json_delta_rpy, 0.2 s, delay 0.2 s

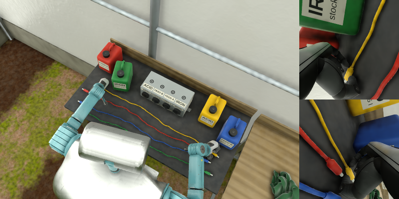R 464 -327 819, -9 -50 -86, 98 -17 0, 13, tips 17 27 106, 17 67 107, 6 43 75. L 494 466 819, 1 50 -86, -100 1 0, 13, tips 17 -27 106, 17 -67 107, 6 -43 74. Base. Camera -94 -188 2305, 40 21 -89, 50 -86 3

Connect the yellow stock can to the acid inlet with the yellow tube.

{"right": {"grip": 0.05, "index": {"index_x": -0.3, "index_y": -2.8, "index_z": 0.3}}, "left": {"grip": 0.06, "index": {"index_x": 1.3, "index_y": 2.6, "index_z": 0.8}}}
